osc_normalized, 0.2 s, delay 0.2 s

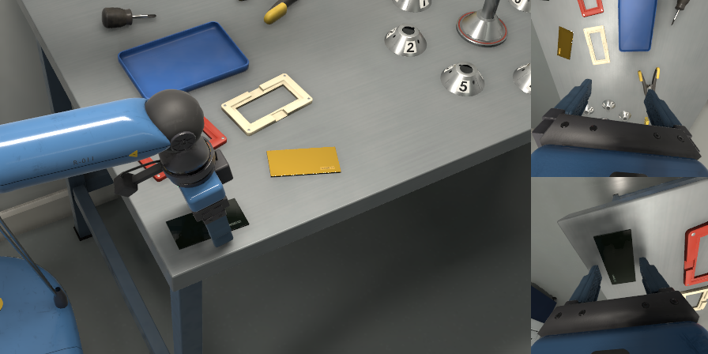R 461 -184 18, 22 2 -97, -12 99 -1, 68. L 654 108 271, 0 0 -100, 0 100 0, 94. Camera 258 -847 962, 25 58 -78, 94 -33 6

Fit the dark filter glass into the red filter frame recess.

[0.000, 0.000, 0.000, 0.000, 0.000, 0.000, 0.02, 0.000, 0.000, 0.000, 0.000, 0.000, 0.000, -1.00]
